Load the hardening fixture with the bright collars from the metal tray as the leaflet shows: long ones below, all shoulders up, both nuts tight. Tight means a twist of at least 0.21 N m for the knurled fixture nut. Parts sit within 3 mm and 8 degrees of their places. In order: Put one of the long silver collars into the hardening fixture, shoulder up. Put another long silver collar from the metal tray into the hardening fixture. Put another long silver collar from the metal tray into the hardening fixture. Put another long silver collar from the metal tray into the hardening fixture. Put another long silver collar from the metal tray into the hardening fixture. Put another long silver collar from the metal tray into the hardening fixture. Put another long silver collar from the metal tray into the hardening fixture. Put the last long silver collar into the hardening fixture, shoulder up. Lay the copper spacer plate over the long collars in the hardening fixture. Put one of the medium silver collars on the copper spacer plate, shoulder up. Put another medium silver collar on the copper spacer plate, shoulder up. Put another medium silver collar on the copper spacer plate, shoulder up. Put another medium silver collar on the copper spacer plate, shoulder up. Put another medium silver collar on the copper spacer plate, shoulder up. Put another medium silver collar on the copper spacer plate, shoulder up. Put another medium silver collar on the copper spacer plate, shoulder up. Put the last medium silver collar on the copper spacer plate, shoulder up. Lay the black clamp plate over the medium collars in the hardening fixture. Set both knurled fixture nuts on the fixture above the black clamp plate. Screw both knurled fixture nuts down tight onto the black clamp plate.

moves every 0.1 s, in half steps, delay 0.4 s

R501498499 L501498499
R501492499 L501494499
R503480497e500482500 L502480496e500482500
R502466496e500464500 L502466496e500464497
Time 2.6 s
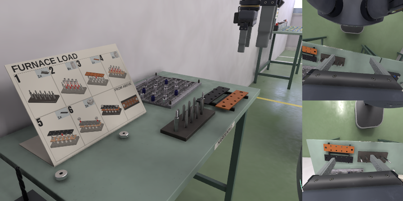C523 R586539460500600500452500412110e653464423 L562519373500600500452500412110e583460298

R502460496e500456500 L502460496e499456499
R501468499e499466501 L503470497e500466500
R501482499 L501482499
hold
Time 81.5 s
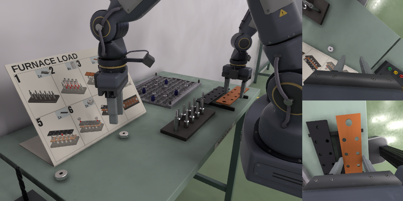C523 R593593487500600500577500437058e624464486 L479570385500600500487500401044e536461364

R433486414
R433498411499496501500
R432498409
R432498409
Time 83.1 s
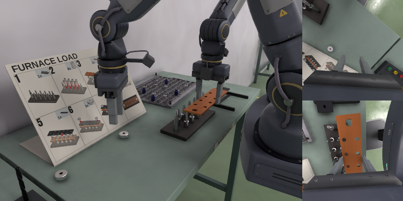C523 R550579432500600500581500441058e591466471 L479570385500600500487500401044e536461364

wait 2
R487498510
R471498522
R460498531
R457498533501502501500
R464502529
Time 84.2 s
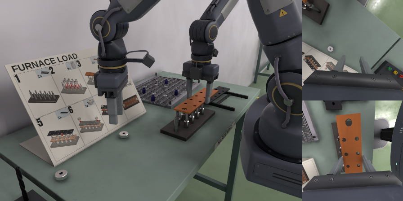C523 R542579438500600500581500441058e589469473 L479570385500600500487500401044e536461364

R501516499
R501516499
R503518500
R503522500
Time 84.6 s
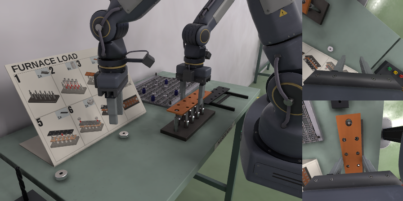C523 R538583441500600500581500441058e585471474 L479570385500600500487500401044e536461364

R503524500
R501522499
R503520500500500500514
R503512500
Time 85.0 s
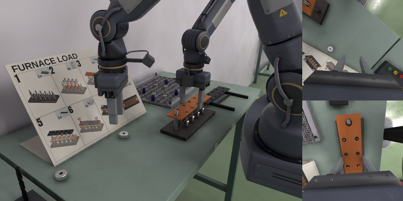C523 R538588441500600500581500441058e581474474 L479570385500600500487500401044e536461364

hold
hold
hold
hold
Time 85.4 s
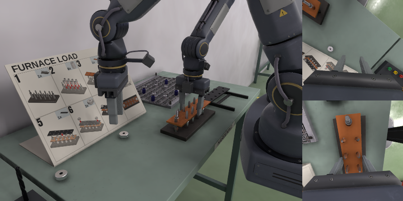C523 R538593441500600500581500441058e578476474 L479570385500600500487500401044e536461364

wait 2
R501474501
R501444501
R499416510500504500500
R496408524499510501495
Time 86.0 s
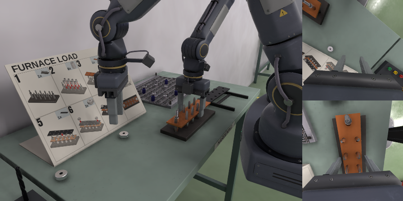C523 R538593441500600500581500441072e578476474 L479570385500600500487500401044e536461364

R488434553497522503500
R482472580497532503491
R476496597497538503500
R478504598497540503486
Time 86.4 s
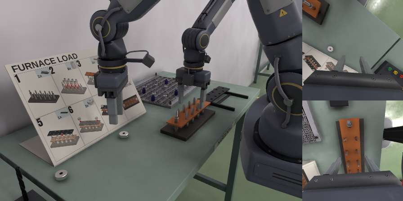C523 R538583442500600500580500440072e585471475 L479570385500600500487500401044e536461364

R479506594496538504500
R478508595497538506496
R478508595499538504500
R478508598499540504496
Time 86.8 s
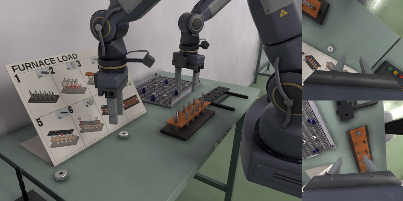C523 R534575457498600498566500425063e594469480 L479570385500600500487500401044e536461364

R478506595499538504500
R478506595499538507495
R479506594500538506500e495528528
R478506598500540506496
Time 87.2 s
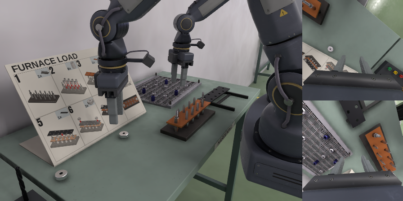C523 R529576477494600497542500409054e596472485 L479570385500600500487500401044e536461364

R476506597500540506500
R478506595500538506496
R478506595502538507500
R476506597503538506496
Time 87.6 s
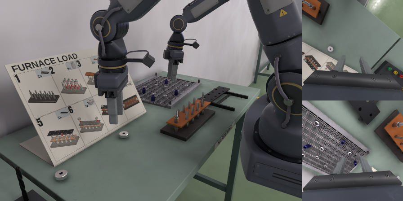C523 R523578500489599498511500401041e595478492 L479570385500600500487500401044e536461364

R476506597503538506500
R478506595503538506495
R479506597503538506500
R479510594503538506497
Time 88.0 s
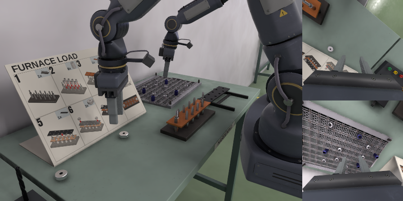C523 R519580518486599501486499401037e592483496 L479570385500600500487500401044e536461364

R482526585503534506500
R486542570503528503500
R492542543501516501500
R496532518501508501500
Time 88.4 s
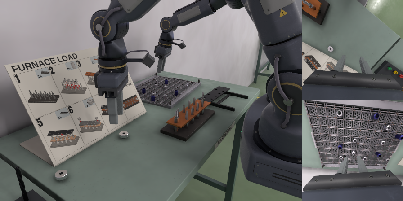C523 R514581539484598507459500409028e586493500 L479570385500600500487500401044e536461364

R500516503
R500508497
R501504496
hold
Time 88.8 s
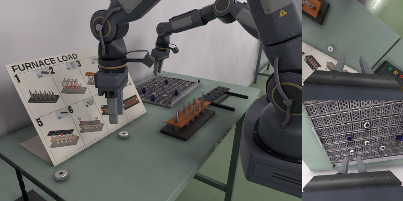C523 R510590555484598511441499419025e580508503 L479570385500600500487500401044e536461364

hold
hold
R501498499
R501500499
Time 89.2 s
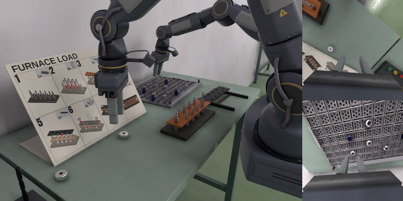C523 R510592555483598512440500420025e579509503 L479570385500600500487500401044e536461364

R501512499
R500524497501498501500
R500532497
R500530497501500501475
R501518499500500500500
R501506499
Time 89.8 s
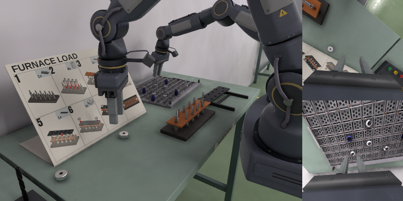C523 R510593555483598512441500420025e579509503 L479570385500600500487500401044e536461364

R501500499
hold
hold
hold
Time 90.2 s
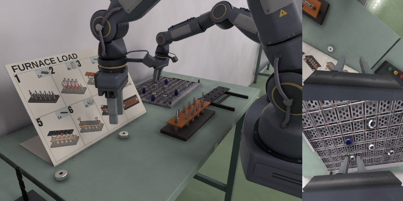C523 R510599555483598512441500419016e578513504 L479570385500600500487500401044e536461364

hold
R503474497
R503448494
R509420479
R518416456
R530434429
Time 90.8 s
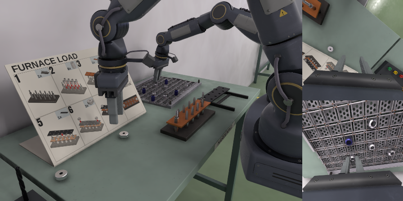C523 R510598554483598512441500419016e579511504 L479570385500600500487500401044e536461364

R536462407
R540480397
R542486393e535432464
R545490393e533440463
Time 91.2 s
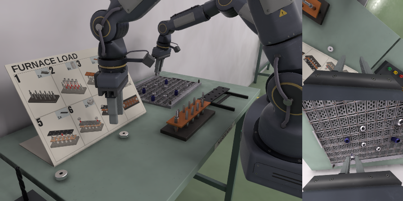C523 R512583548483598513441500419016e582500501 L479570385500600500487500401044e536461364

R542490393e527444460
R540488395e525450457
R542488393
R542490396
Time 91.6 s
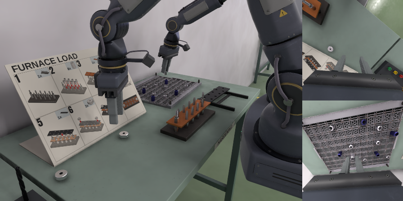C523 R520580527483598513441500419016e591482493 L479570385500600500487500401044e536461364

R543490397
R543490394
R543490394
R540490397
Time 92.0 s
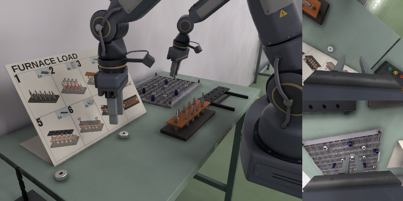C523 R530577502483598513441500419016e598468481 L479570385500600500487500401044e536461364

R542490396
R542490393
R542492396
R539502404
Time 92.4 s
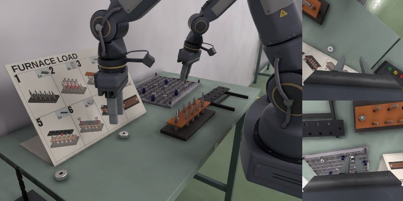C523 R537576483483598513441500419016e602463474 L479570385500600500487500401044e536461364

R532514420
R520522450
R512522476
R504516493
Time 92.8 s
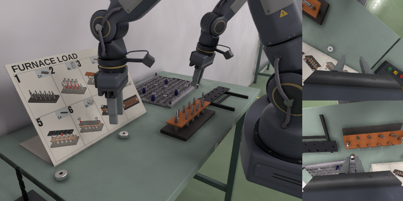C523 R546574461483598513441500419016e606457464 L479570385500600500487500401044e536461364

R501510499
hold
hold
R503498500
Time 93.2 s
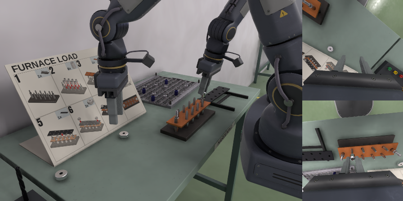C523 R550578451483598512441500419016e603457458 L479570385500600500487500401044e536461364

hold
R503500500
R501508501
R501518504
R503526503
R503530500
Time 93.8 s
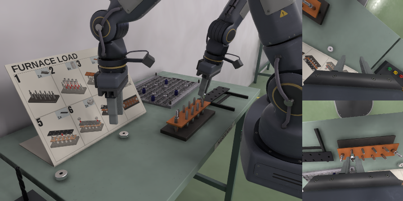C523 R549579451483598512441500419016e602457458 L479570385500600500487500401044e536461364

R503530500
R501528501500502500510
R501518501500502500509e476510496
R501508501
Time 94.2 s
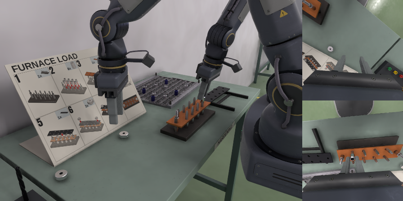C523 R549583452483598512441500419016e598458457 L479570385500600500487500401044e536461364

hold
hold
R501498499
hold
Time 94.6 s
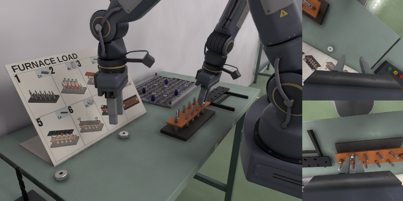C523 R549588452483598512441500420016e592460454 L479570385500600500487500401044e536461364

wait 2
R503476500
R501452501
R493430513
R482426527499498496500
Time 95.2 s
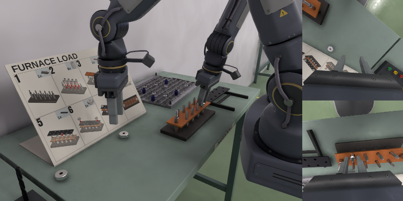C523 R549589452483598512441500420025e591460454 L479570385500600500487500401044e536461364

R467450552496500493500
R453482572494500492500
R442500583494500492500
R442504583494500492500
